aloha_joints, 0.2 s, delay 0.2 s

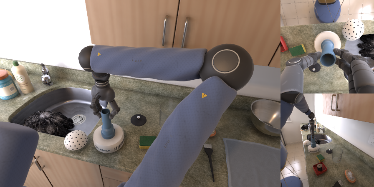R joints 143 27 -108 122 -71 44 102, 546 -46 1126, -1 0 -100, 13 99 0, 33, tips 0 -29 176, 15 27 178, -15 27 178. Torso joints 527. Camera -21 -344 1748, 77 17 -62, 24 -97 2
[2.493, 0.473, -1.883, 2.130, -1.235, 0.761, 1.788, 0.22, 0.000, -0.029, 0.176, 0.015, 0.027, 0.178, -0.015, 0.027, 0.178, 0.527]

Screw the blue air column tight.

[2.519, 0.466, -1.887, 2.111, -1.241, 0.791, 1.767, 0.30, 0.000, -0.037, 0.176, 0.015, 0.036, 0.178, -0.015, 0.035, 0.178, 0.528]
